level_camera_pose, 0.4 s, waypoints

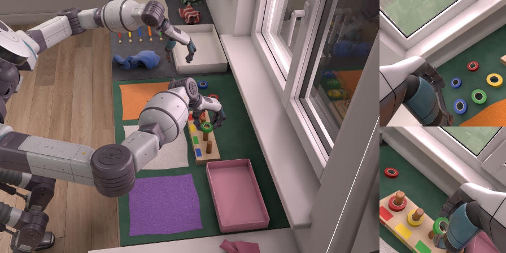R 117 1179 1252, 0 100 1, 93 0 36, 40, tips 22 27 153, 30 87 154, 5 87 154. L 1 1140 1638, -1 100 0, -99 -1 -17, 62, tips 21 -16 153, 30 -99 155, 5 -99 155. Base. Camera 1287, 3 69 72, 100 -4 0
R529795563500600501593500536040t500500500i500500500m500500500 L500785660499600500401499483062t500500500i500500500m500500500 B500500500

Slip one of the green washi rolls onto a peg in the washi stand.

R529798563500600502593499536024t501510498i500494499m500495498
